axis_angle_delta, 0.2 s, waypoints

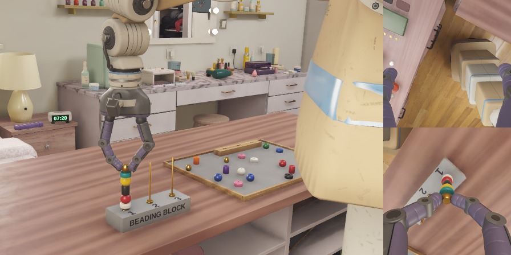R 454 -126 123, -1 0 -100, 98 19 -1, 9, tips 0 -14 145, 0 12 146. L 454 282 307, 0 0 -100, 0 -100 0, 126, tips 0 75 146, 0 -74 147. Base. Camera 55 604 410, 33 -91 -25, -93 -35 4

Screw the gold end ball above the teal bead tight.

right position: 0.0 0.0 0.0; rotation: -0.18 -0.02 -0.98 0.2; gripper: 0.0; thumb: 0.0 -0.1 0.0; index: 0.0 0.1 0.0
left position: 0.0 0.0 0.0; rotation: 0.72 0.70 0.00 0.1
base: 0.0 0.0 0.0
